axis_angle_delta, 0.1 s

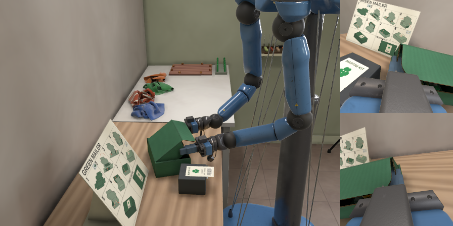R 486 -99 113, 100 4 -8, 3 -100 -4, 2. L 472 120 112, 99 9 -8, 9 -100 4, 2. Base. Camera 679 1444 871, -11 -91 -39, -99 14 -4

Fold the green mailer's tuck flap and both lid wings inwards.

right position: 0.0 0.0 0.0; rotation: 0.00 0.01 -1.00 0.5; gripper: 4.2
left position: 0.0 0.0 0.0; rotation: -0.28 -0.94 0.22 0.4; gripper: 0.0
base: 0.0 0.0 0.0
